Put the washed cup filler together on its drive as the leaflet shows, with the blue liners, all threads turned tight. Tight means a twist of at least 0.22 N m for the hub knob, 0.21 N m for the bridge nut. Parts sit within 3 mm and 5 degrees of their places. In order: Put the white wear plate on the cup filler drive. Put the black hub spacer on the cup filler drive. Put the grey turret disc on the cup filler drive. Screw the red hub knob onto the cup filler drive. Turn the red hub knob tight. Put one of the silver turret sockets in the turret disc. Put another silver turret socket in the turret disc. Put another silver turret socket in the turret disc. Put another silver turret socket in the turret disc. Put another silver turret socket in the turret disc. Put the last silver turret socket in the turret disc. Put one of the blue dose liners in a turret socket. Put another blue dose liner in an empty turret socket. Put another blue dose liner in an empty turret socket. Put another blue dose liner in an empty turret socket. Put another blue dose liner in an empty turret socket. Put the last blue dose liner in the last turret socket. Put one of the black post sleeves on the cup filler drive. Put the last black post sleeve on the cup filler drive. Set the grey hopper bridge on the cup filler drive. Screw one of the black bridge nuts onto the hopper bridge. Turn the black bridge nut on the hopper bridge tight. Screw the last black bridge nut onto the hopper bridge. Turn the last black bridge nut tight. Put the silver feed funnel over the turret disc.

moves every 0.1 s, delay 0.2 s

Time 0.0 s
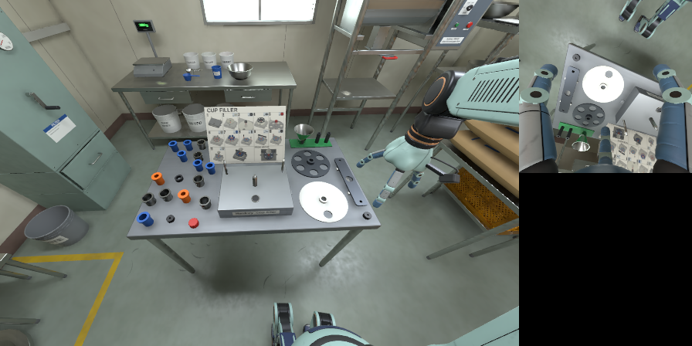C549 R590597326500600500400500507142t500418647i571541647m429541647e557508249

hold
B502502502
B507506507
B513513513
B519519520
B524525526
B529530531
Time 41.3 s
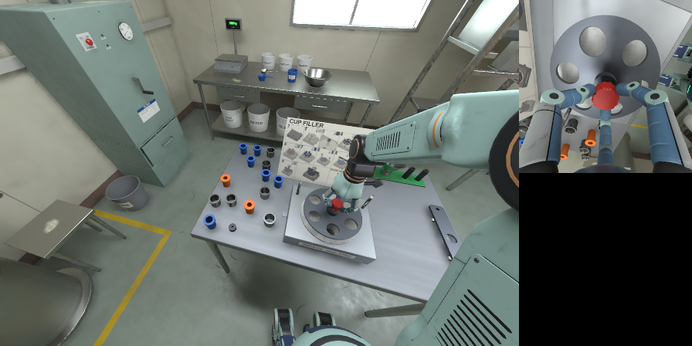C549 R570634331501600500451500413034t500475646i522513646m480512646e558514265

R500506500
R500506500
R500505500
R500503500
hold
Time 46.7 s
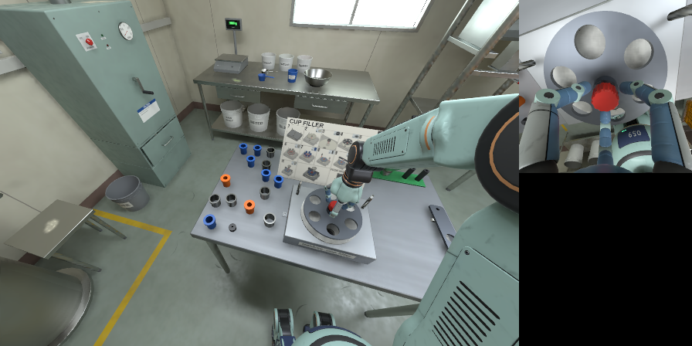C549 R570638331500600500557500418048t500467647i528516647m472516646e559516268

R500500500500445500500
R500500500500445500500
R500500500500445500500
R500500500500446500500
R500500500500445500500
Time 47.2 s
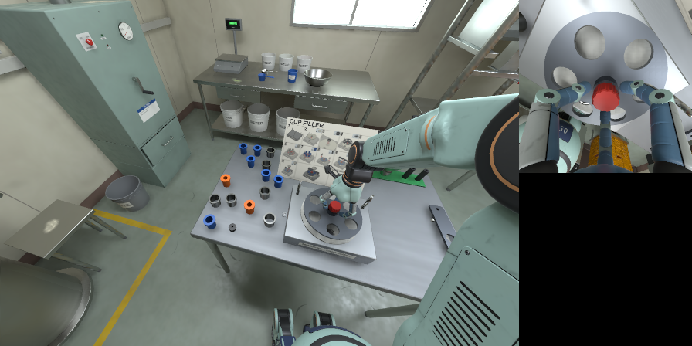C549 R570638331500600500599500517049t500467647i528516647m472516646e559516268

R500500500500446500500
R501500500500446500500
R501500500500445500500
R500500500500445500500
R499500500500444500500
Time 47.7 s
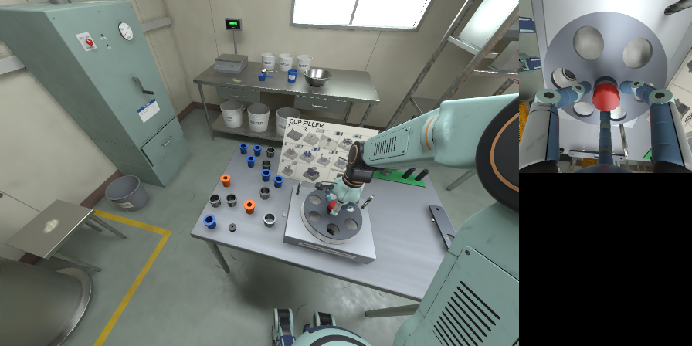C549 R571638331500600500537500593049t500467647i528516647m472516646e559516268

R499500500500445500500
R500500500500446499500
R500500500500446499500
R500500500500445500500
R500500500500445500500
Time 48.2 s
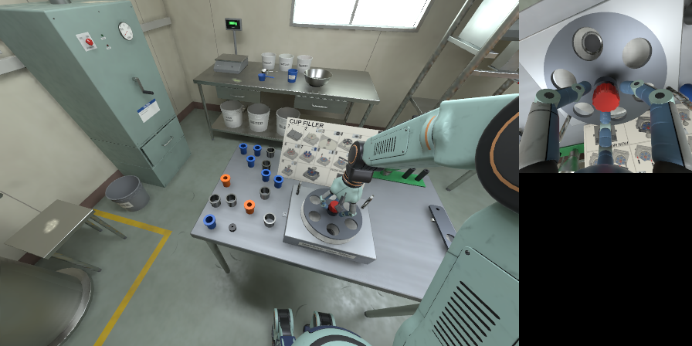C549 R570638331500600500448500585049t500467647i528516647m472516646e559516268

R500500500500445500500
R500500500500445500500
R500500500500445500500
R500500500500445500500
R500500500500445500500
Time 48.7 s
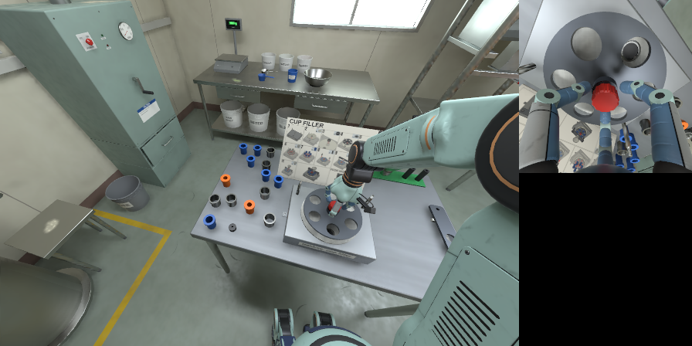C549 R570638331499600500401499489049t500467647i528516647m472516646e559516268

R500500500500445500500
R500500500500444500500
R500500500501458500500
R500500500501479500500
hold
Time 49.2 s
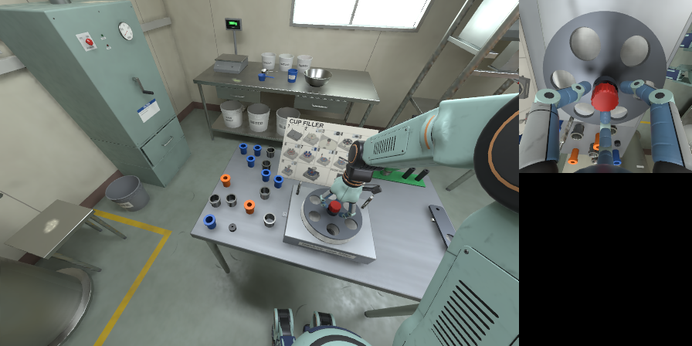C549 R570638331499600500448499415049t500467647i528516647m472516646e559516268

hold
Rt500507500i495497500m505497500
Rt500512500i490494500m510494500
Rt500504500i497499500m502499500
Rt500504498i494497498m505497498
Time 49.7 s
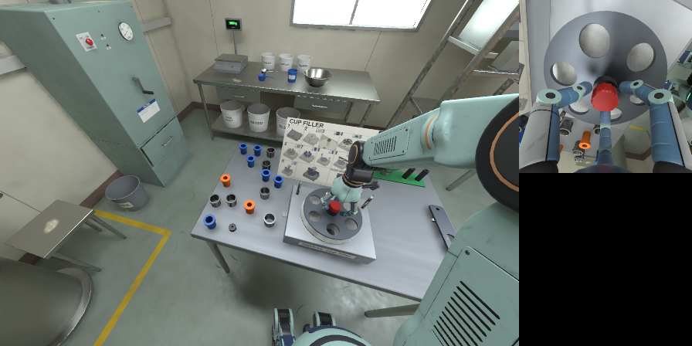C549 R570638331499600500457500410043t500471647i526515647m474515646e559516268

Rt500508496i491495495m510495495
Rt500508497i492495496m509495496
R500500500500504500500i493496497
R500499500500523500500
R500499500500543500500m508495497
R500499500499553500500i492496497m508494497
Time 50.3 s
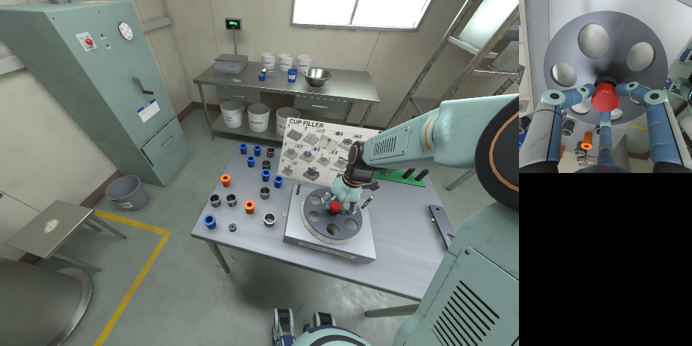C549 R570639331499600500451500413034t500475646i522512646m478513646e559516268

R500499500499555500500t500508497i490495496m510493496
R500499500500555500500t500509496i489494495m511492495
R500498500500555500500t500510496i488494495m512492495
R501498500500556500500
R501498500500556500500
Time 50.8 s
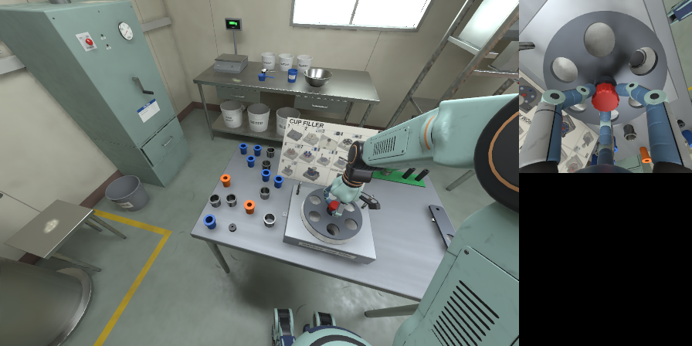C549 R570638331500600500400500493034t500475646i522512646m478513646e559516268

R500498500500555500500
R500498500500555500500
R500498500500555500500
R500498500500556500500
R501498500500556500500
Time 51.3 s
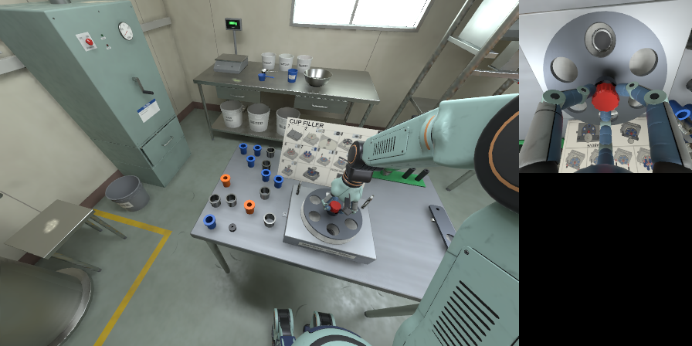C549 R570638331500600500443500582034t500476646i522512646m479513646e559516268

R501498500500555500500
R500498500500555500500m510491495
R500498500500556501500
R501498500500556501500
R501498500500555500500
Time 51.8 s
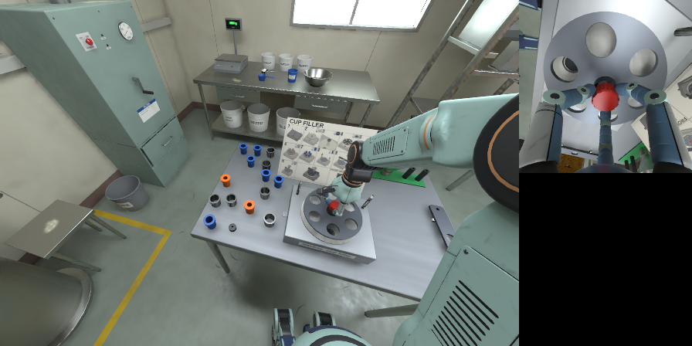C549 R570638331500600500542500591034t500475646i522512646m478512646e559516268

R500498500500555500500
R500498499500555500500
R500498499500556500500
R500498500500555500500
R500498500500555500500
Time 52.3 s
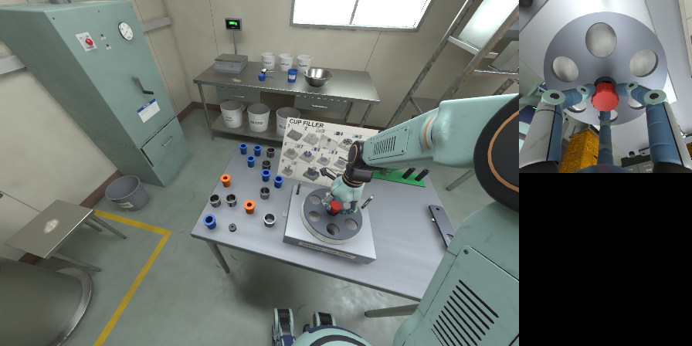C549 R571639331500600500599500510034t500475646i522512646m478512646e559516268

R500498500500555500500
R500498500500555500500
R500498500500555500500
R500498500500556500500
R500498500500552500500
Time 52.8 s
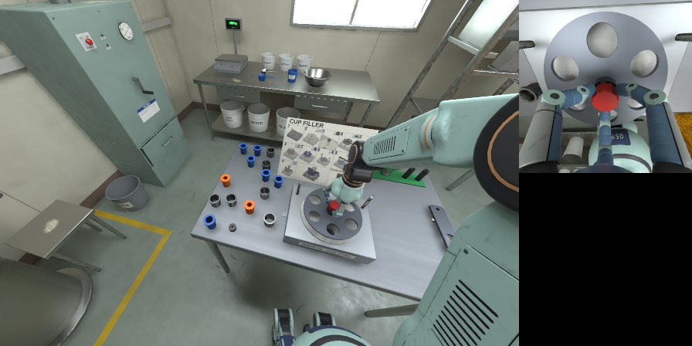C549 R571639331499600500560500420034t500475646i522512646m478512646e559516268

R500498500500532500500
R500497500500512500500
hold
hold
Rt500507498i491496497m509494496
